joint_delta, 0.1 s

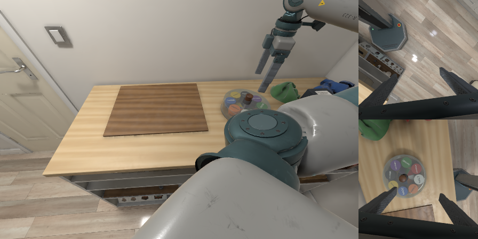R joints 71 131 -60 119 -72 97 149, 159 -657 257, 0 0 -100, -40 92 0, 128. L joints -1 116 14 129 118 -83 41, 378 423 273, 0 0 -100, 0 100 0, 128. Torso joints 729. Base. Head -51 49. Camera 101 -61 572, 42 -51 -75, -77 -64 0

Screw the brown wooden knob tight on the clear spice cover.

done
